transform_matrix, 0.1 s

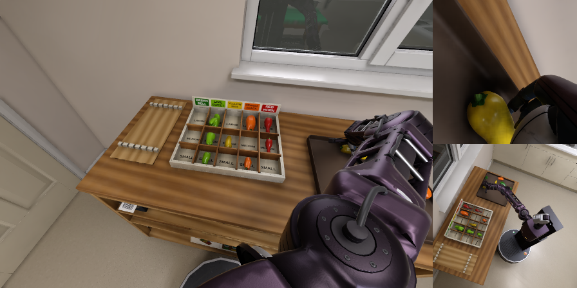R 149 -786 23, -42 -19 -89, 43 -90 0, 31, tips 13 9 105, 12 69 105, 6 36 62, -8 34 56, -18 33 50. Base. Head -34 49. Camera 114 -48 581, 54 -37 -75, -56 -83 0
matrix: 0.800 0.428 -0.421 0.149 0.381 -0.904 -0.195 -0.786 -0.464 -0.004 -0.886 0.023; gripper: 0.031; thumb: 0.013 0.009 0.105; index: 0.012 0.069 0.105; middle: 0.006 0.036 0.062; ring: -0.008 0.034 0.056; little: -0.018 0.033 0.050
base: 0.000 0.000 0.000
head: -0.600 0.851

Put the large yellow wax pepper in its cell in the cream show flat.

gripper: 0.026; thumb: 0.013 0.013 0.105; index: 0.012 0.064 0.105; ring: -0.009 0.034 0.056
